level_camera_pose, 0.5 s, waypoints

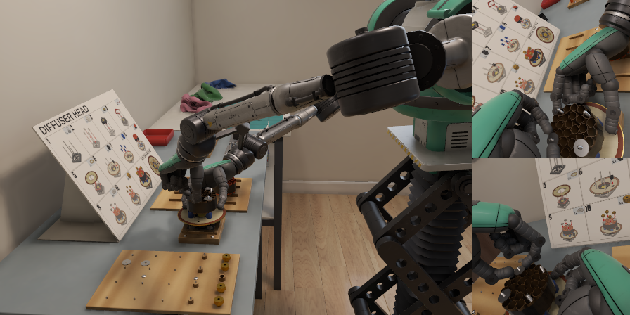R -86 417 843, -8 51 -86, -100 -1 9, 44, tips 17 7 125, 16 88 126, 6 44 72, -10 41 64, -21 39 58. L -112 387 803, 0 100 0, 57 0 -82, 5, tips 17 -32 106, 18 -60 108, 6 -43 67, -10 -40 59, -21 -40 54. Base. Camera 1296, -1 34 94, 100 2 0
R478604461492551414400499509044t500500500i500500500m500500500r500500500l500500500 L472597451500600500557500418005t500500500i500500500m500500500r500500500l500500500 B500500500

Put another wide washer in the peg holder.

R478605461492551414400499509044t498500500i499500500r500500499 L472592451500600500558500418003t500500499i501503499r500498499
